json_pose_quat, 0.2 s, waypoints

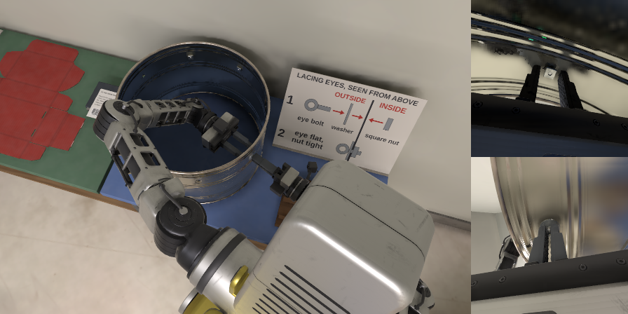R 346 250 204, -1 100 0, 10 1 -99, 6. L 346 286 206, 1 -100 0, 100 1 -6, 29. Base. Camera -7 46 1117, 32 25 -91, 64 -77 1
{"right": {"position": [0.346, 0.250, 0.204], "rotation": [0.708, -0.705, -0.039, -0.033], "gripper": 0.006}, "left": {"position": [0.346, 0.286, 0.206], "rotation": [0.485, 0.483, 0.519, -0.512], "gripper": 0.029}, "base": [0.000, 0.000, 0.000]}

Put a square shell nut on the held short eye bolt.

{"right": {"rotation": [0.678, -0.672, -0.214, -0.207], "gripper": 0.000}, "left": {"position": [0.347, 0.287, 0.206], "rotation": [0.347, 0.342, 0.619, -0.616]}}
